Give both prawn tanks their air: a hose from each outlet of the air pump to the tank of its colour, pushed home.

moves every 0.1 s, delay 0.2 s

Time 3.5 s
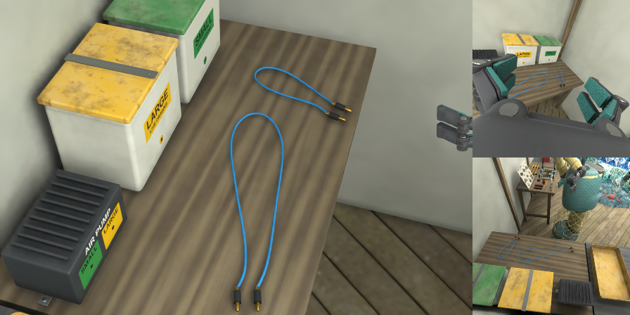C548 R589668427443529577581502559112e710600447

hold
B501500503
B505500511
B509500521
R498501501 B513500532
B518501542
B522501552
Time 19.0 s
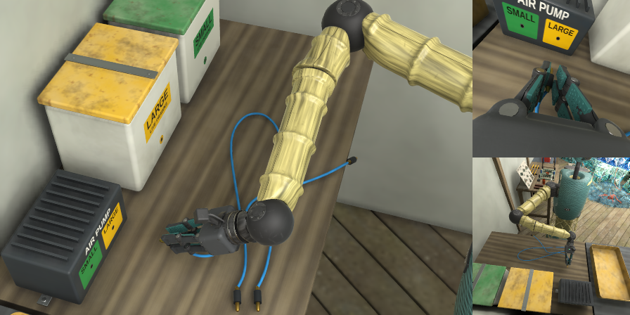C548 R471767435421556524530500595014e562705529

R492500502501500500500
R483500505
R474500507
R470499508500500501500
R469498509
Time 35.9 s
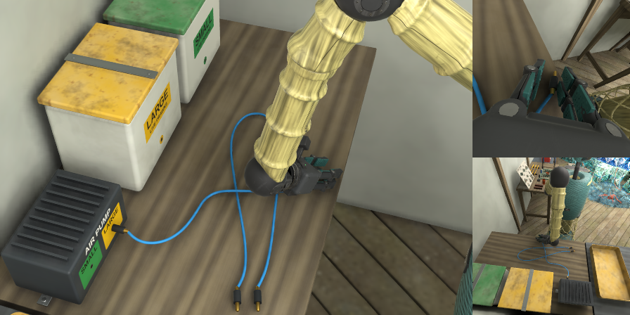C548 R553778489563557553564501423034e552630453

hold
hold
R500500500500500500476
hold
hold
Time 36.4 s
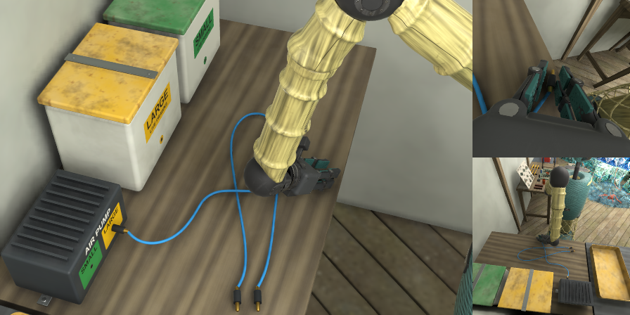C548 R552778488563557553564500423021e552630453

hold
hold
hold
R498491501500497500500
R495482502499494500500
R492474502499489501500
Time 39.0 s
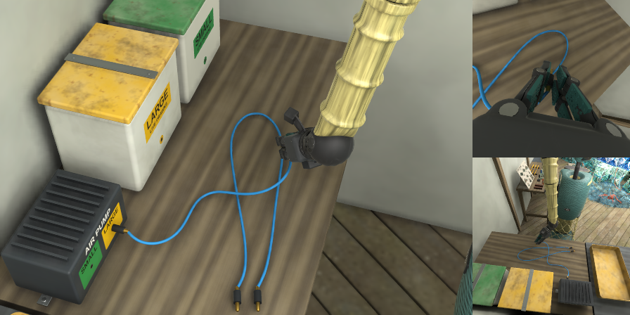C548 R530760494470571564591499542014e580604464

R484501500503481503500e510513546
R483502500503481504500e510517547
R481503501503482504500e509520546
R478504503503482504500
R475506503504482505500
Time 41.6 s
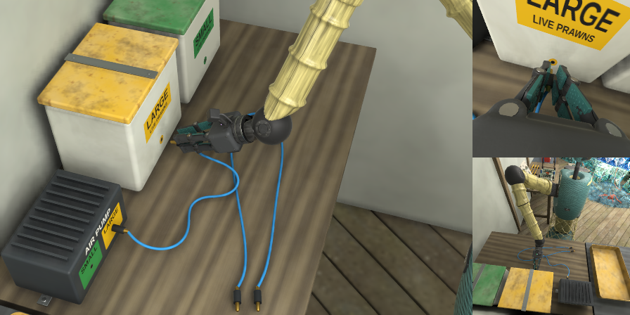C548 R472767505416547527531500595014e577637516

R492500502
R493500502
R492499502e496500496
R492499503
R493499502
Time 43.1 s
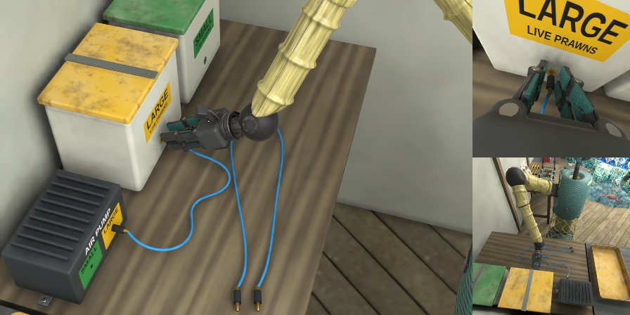C548 R466767507416548527531500595025e575638515

R510504496497499489500
R508502497498499492500
hold
hold
R500500501500500500479
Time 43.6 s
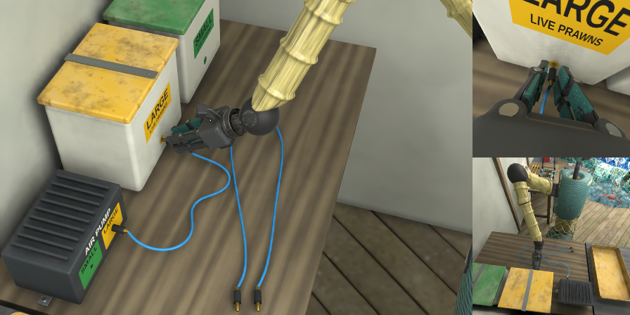C548 R469768506422557525530500595022e576634512

hold
R500499499
hold
hold
hold
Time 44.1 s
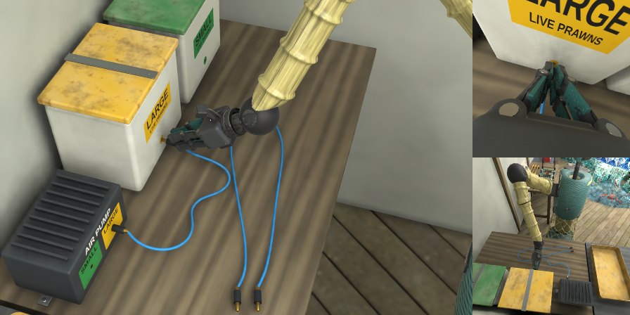C548 R469768506422557525530500595007e576634512

R494500501e496500495
R489500503
R486499504500500500500
R483500505
R483500505
R481501506
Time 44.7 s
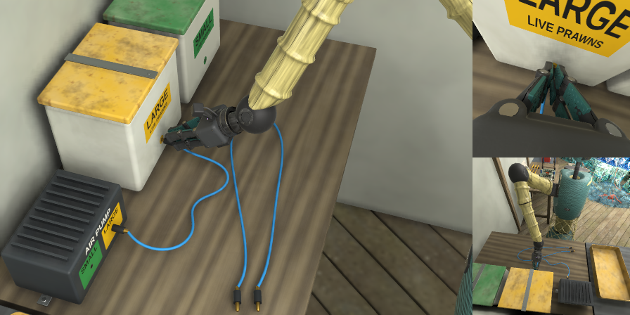C548 R467768507422558524530500595007e574634510

R481502506
hold
R485502505
hold
R487502504
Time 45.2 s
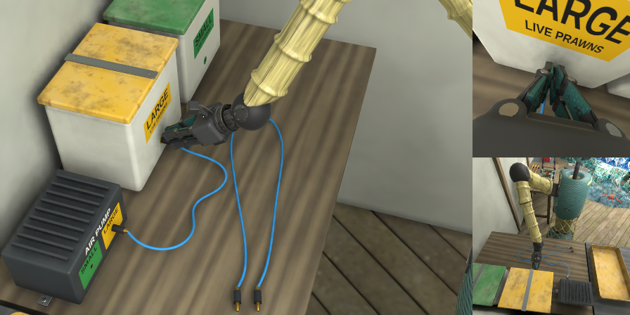C548 R466768507424560524530500595006e574633508

R494502501
R502502499
R503502498
hold
hold
R502502499499500499525
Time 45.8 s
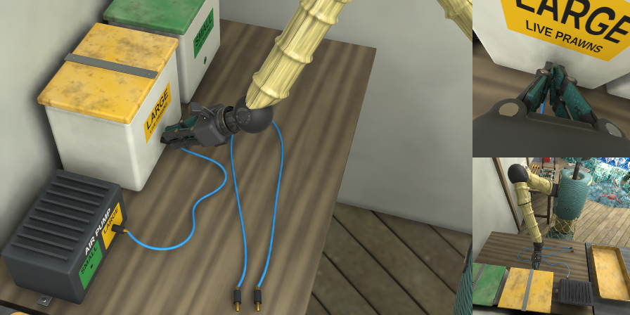C548 R466768507421557525530500595006e575634511

R502502499e499499498
R501502498e498499497
Re499499498
hold
hold
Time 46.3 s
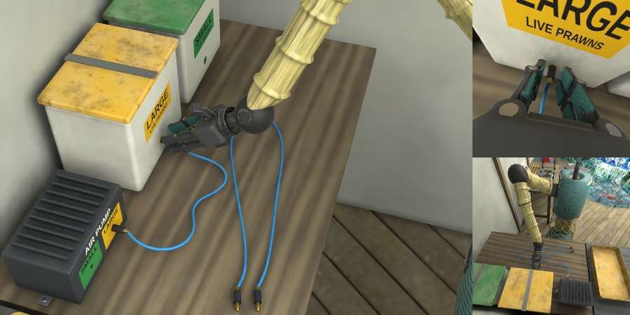C548 R466768507422557525530500595031e574634511

hold
hold
R505492498500500499500
R510484496500499498500
R514478491499497498500
R515479486499494497508e519477496
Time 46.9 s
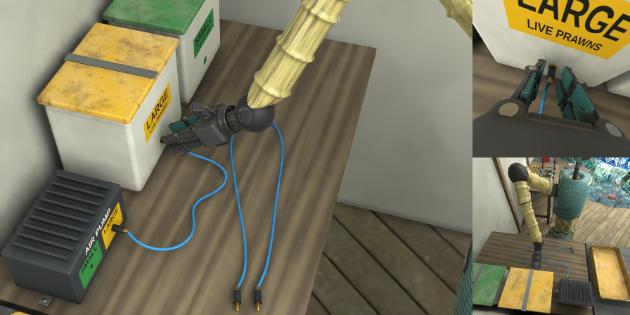C548 R467766507422558524530500595032e575633510

R512485480499489496500e519483501
R510491474499484496500e519492511
R509494471499482496500e519498517
R510494471500481496500e518500518
R510494470500481497500e517502518
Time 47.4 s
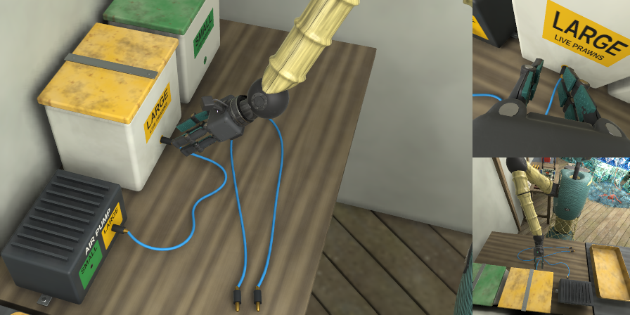C548 R474758497423563509511500599040e585624510

R509494470500481497500e516504518
R510495470500481496500
R510494470500481496500
R510494469500480497500
R510495469500480498500
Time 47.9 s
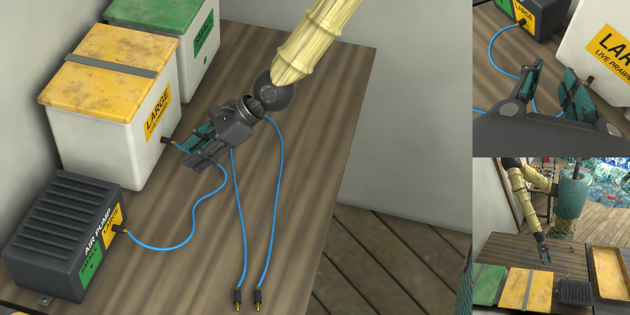C548 R480755481429569484477499597040e593624518

R510497469500480499500
R510497469500481499500
R510498468499481500500
R511498468499480501500
R512500468498480501500
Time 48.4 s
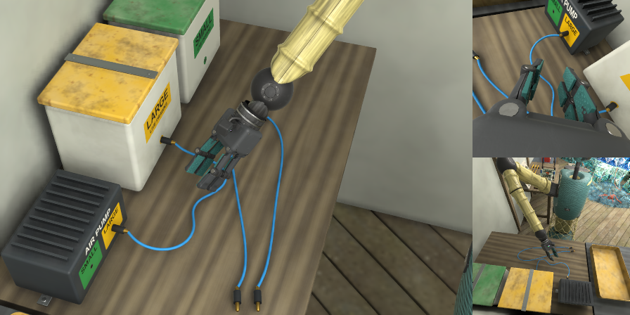C548 R485753464441571462445500584040e598630527

R511500468498481502500
R510500467497481502500
R511501466496481503500e497544525
R512503468495481503500
R512503469494481503500
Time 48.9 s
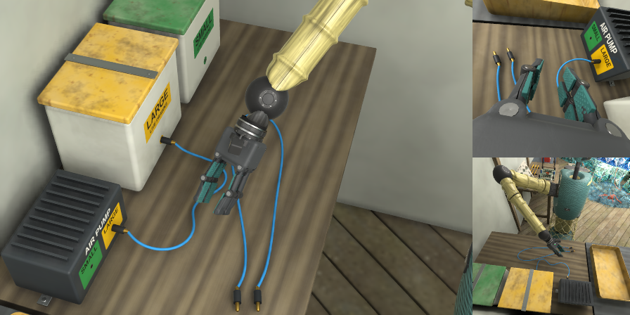C548 R491753447457568441419500559040e598644537

R511502468494482502500
R511503467494482502500
R511507469494482502500
R510512473493482502500
R507521480493483501500e484555505
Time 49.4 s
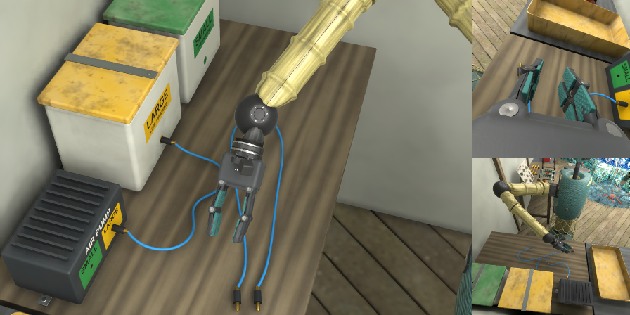C548 R498755429477560424404500529040e593666546

R505528486493485501500
R503525492494489500500
R502518495495492500500
R501508497
hold
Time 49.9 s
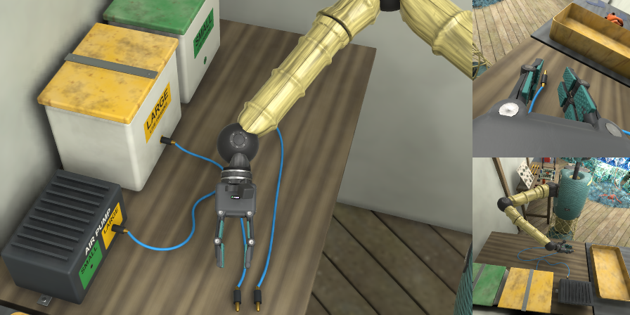C548 R501766421498551414400500502040e585691547

hold
R501500499
hold
hold
R501503497498500500489
R501506495495499500500
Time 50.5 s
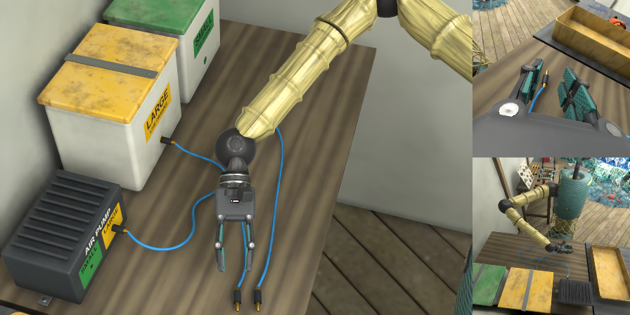C548 R501767421500550413400500500040e584695547

R502509492492499500500
R503511489489499500500
R503512489490499500500
R502512492492500500500
R501512495494500500500
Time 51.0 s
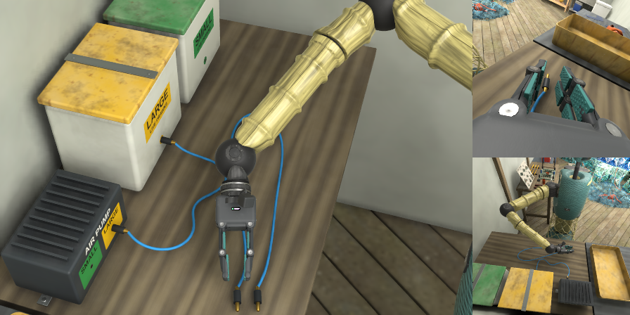C548 R502770418501542409400500499029e584707548

R501513496496500500500e502525499
R500512497497500500500
R500511498498500500500
R500506499
hold
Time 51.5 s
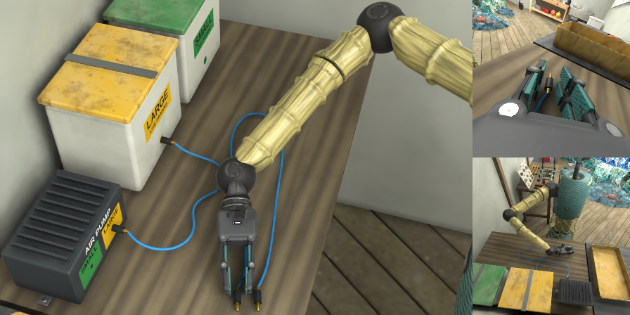C548 R503778414502530405400500498029e585721547

hold
R501502499500500499494
R501500499500500499490
R501500499501500500474
R501500500501500500500
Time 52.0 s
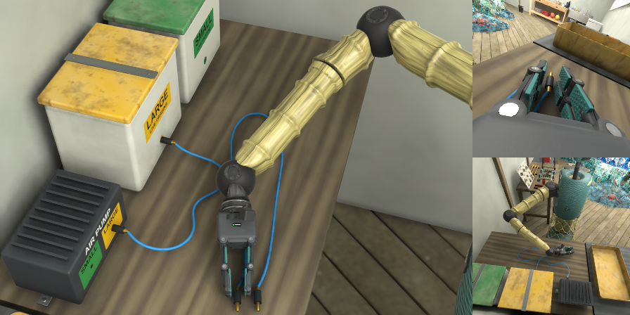C548 R503778414502529404400500498019e585722547

hold
hold
hold
R500492502501502500500
R500482506502505500500
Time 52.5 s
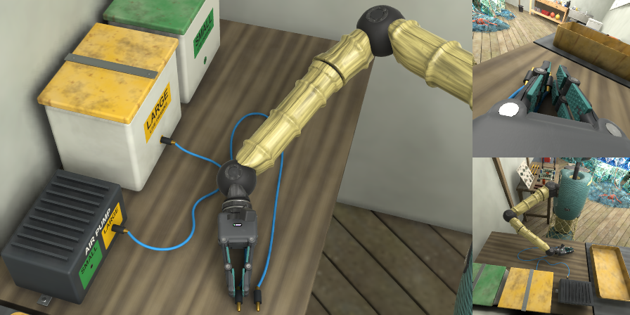C548 R503778414502529404400500498014e586722547

R500471513503509500500
R501467520505513500500
R502474531507515499500
R504484539509515498500e535459518
R503490544509515497500e534457514
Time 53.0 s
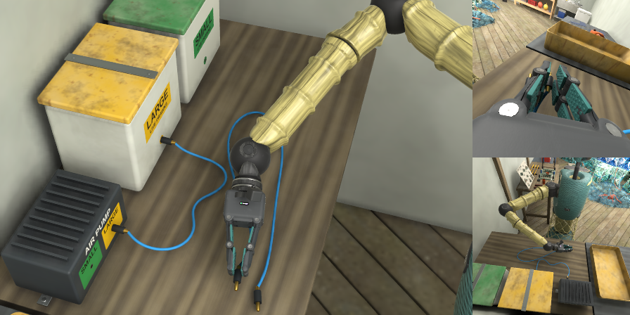C548 R503766421487535407401500514014e592710553

R503492545509515497500e532452510
R504492544510515497500e531448506
R504492543510515496500
R503493544509515495500
R503493545509515495500
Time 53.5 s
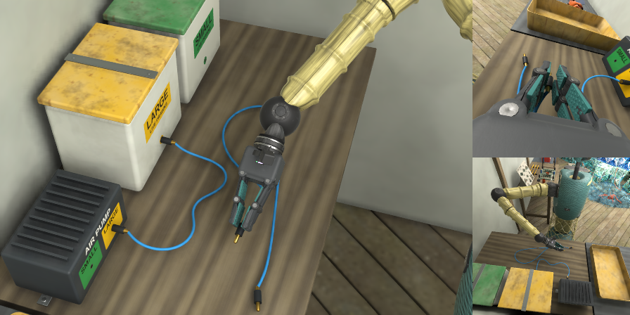C548 R505761445464550422409500542014e611686560

R504493547508516495500
R504494548507517495500
R504495550505517495500
R504496552504518496500
R504498553503518497500
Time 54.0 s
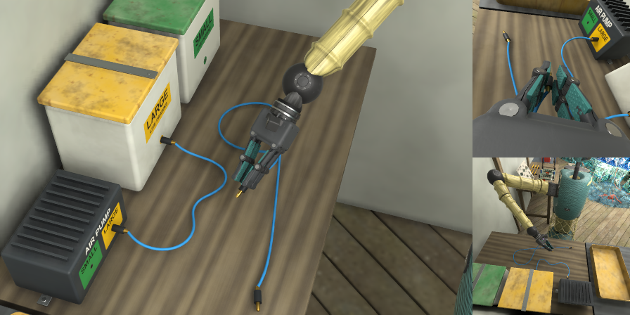C548 R507758471448563442426500567014e624659556

R504499553502518498500
R504500553500518500500
R504501553499518501500
R504503553499518503500
R504504552499518505500
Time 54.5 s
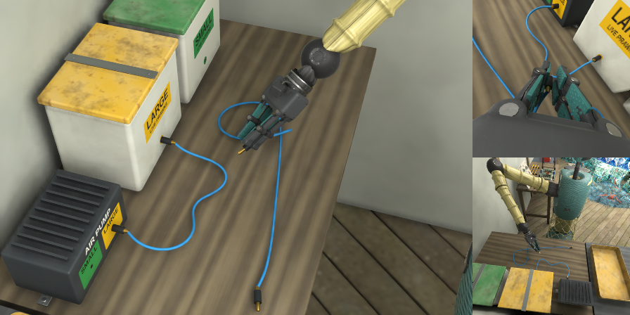C548 R510757500433565463452501588014e638647554

R504505550499518506500e526515510
R504505550499517507500e526520511
R504506550499517508500e526525512
R503506550499517509500e524528512
R502507550500516509500e521529511
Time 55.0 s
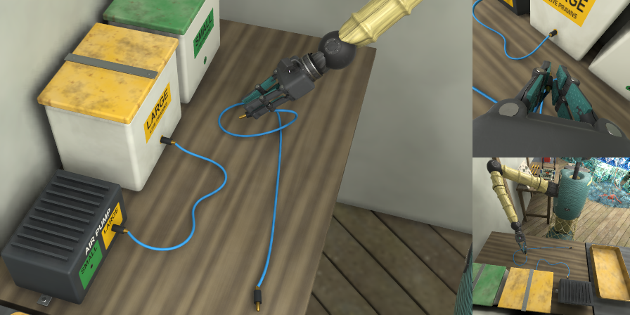C548 R512759528418556485482500598014e652654558

R501508550500516509500e518531510
R499510551501517510500
R497510551502516510500
R495512549502515509500
R494512544502513508500
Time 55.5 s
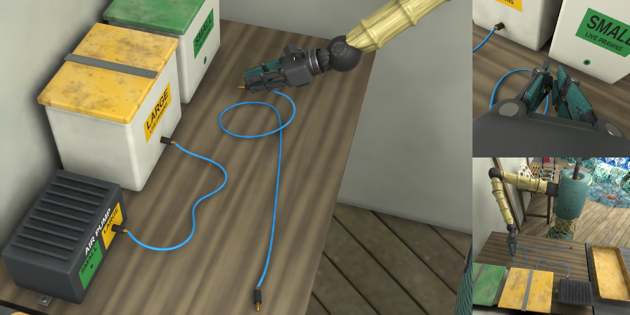C548 R513763555409541511512500599014e663670564

R494510532502510506500e491517504
R495506520502507504500e490508502
R497502509e494504501
R499501502501501501500e499503501
Re499500500
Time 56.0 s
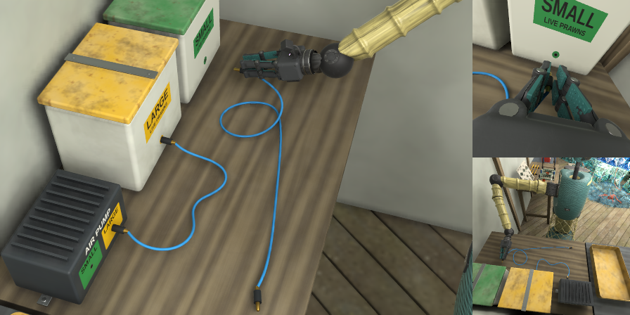C548 R510768573409530529530500595014e662682567

hold
hold
hold
hold
R499499499
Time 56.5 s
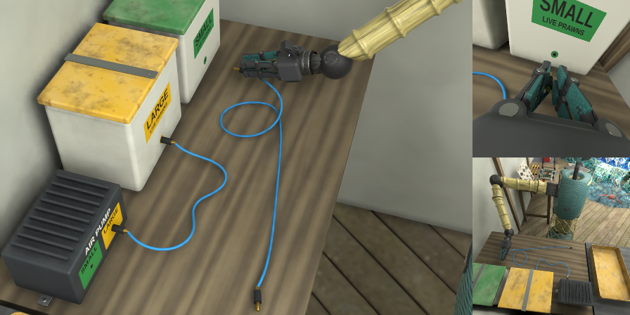C548 R510768574409529529530500595014e662683567

R499498498
hold
hold
hold
R493499503
R485499506
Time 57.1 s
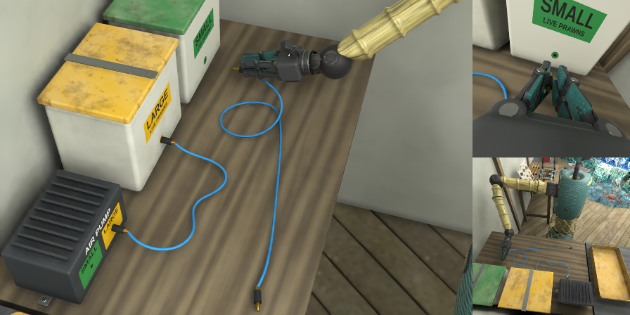C548 R510768573409529529530500595014e661683567

R477499508500500501500
R474498510
R476498509
R480498507501500501500
R486499505
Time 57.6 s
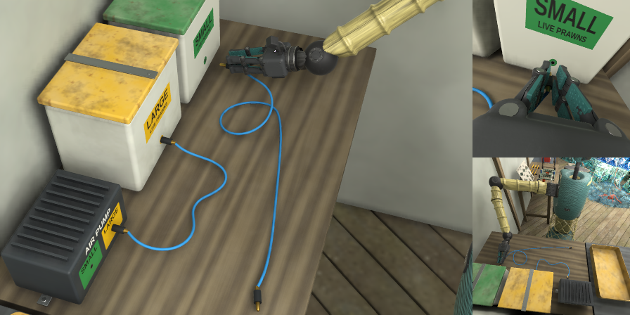C548 R500767578408528529530500595014e653683567

R491498503
R493499502
R493499501
R492499502
R493499502
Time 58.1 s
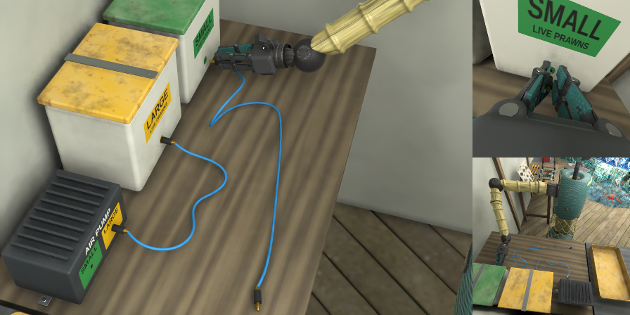C548 R493767580408527529530500595014e646683567

R493499502e492498499
R493500501e492498499
Re494498499
hold
hold
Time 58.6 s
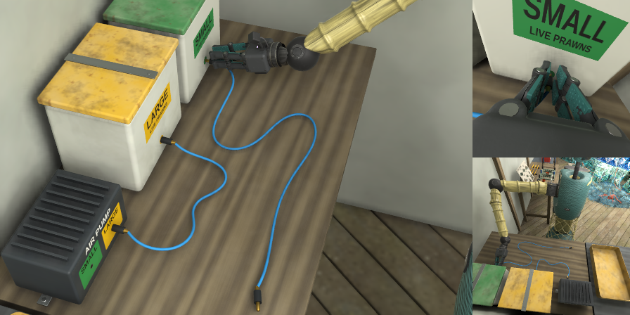C548 R490767581408527529530500595014e642682566

hold
R494498500
R489498502
R487499502
R487499503
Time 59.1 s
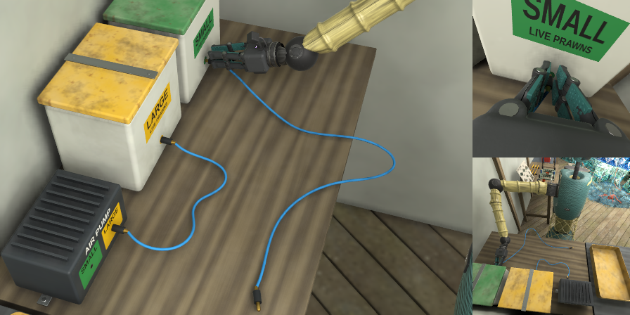C548 R489767581408528529531500595014e641682566

R485498504
R484498504
R485498504
R487498502
hold
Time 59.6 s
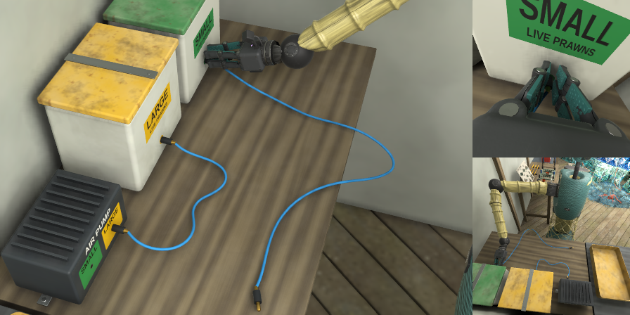C548 R487767582409529529530500595014e638682566

hold
R495498500
R501498498
R503498497
hold
R501497497
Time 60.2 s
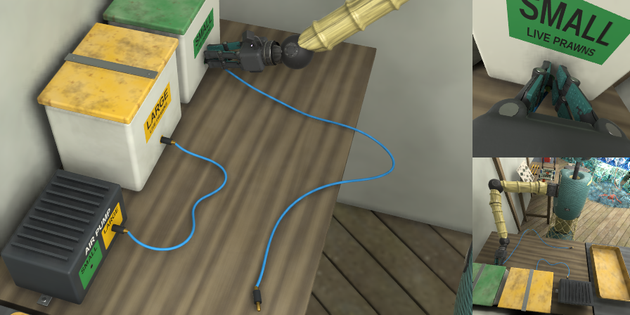C548 R487767582409528529530500595014e639682566

R502497497
R502497498500500501517
hold
R501497498
hold
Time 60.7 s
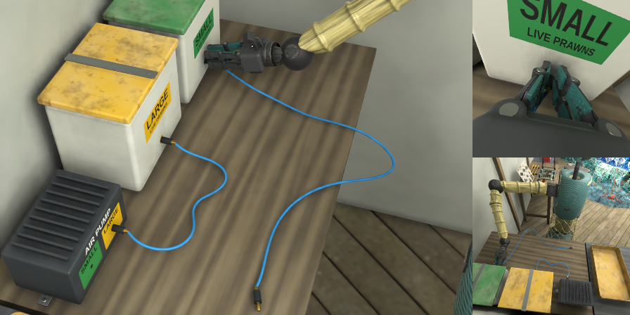C548 R487767582408527530531500595014e639683566

hold
R501497498
hold
hold
hold
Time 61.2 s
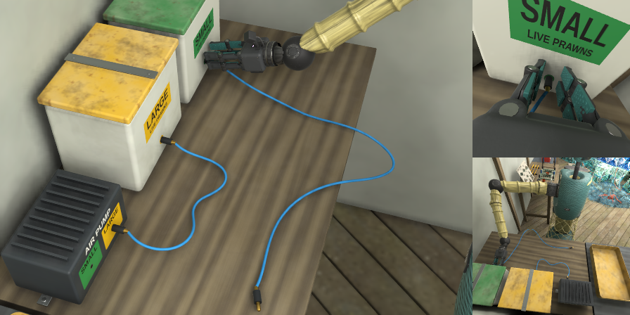C548 R487767582408526530531500595032e639683566

hold
R505492497499499499500
R509485495499499498500
R513479490499498497500
R512479482499496495508
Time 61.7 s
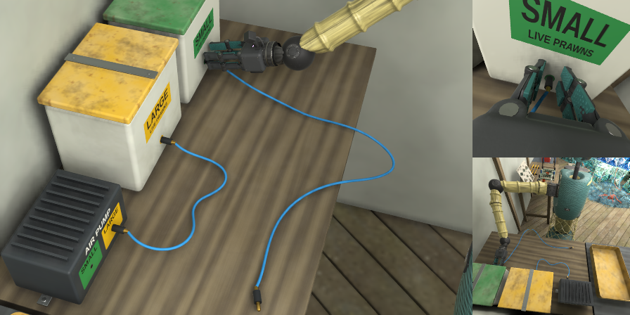C548 R488766582408527529530500595032e640682566

R509485471499491494500e511476495
R505491462498487493500e507479495
R504495456498485491500e506484496
R504496453499484491500e502483495
R504496451500483491500
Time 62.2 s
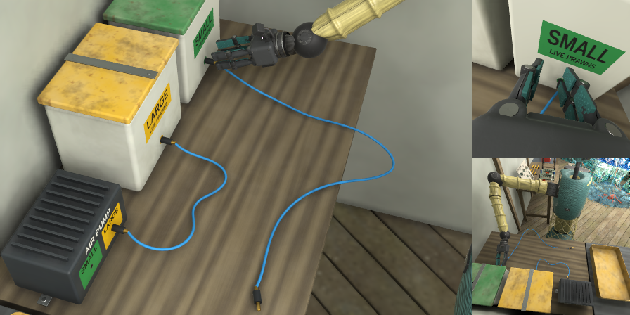C548 R493757570408536517519500598040e647671564

R504495451500483491500
R504495451500483491500
R505495452501483491500
R505496451501482491500
R505496450502482491500
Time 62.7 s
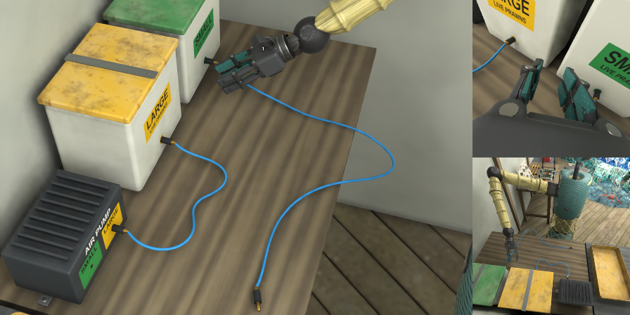C548 R496755545414551491489500599040e646662561

R505497449502482492500
R505496447502482493500
R505497446503482495500e485494495
R506497445503482496500
R506498445502481496500
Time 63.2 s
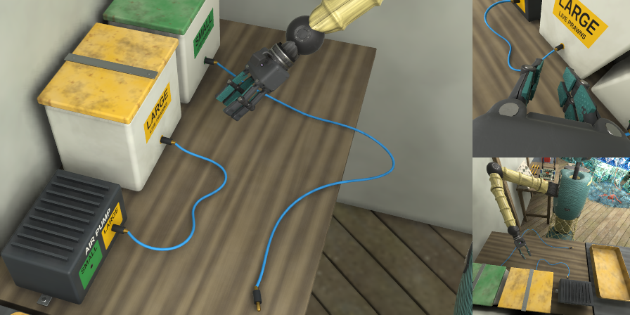C548 R499754518430563468459500591040e639653557

R506498445501481497500
R506499445500482498500
R506499445500483500500e480510500
R506500445499483501500e480515502
R506501445498482501500e478518502
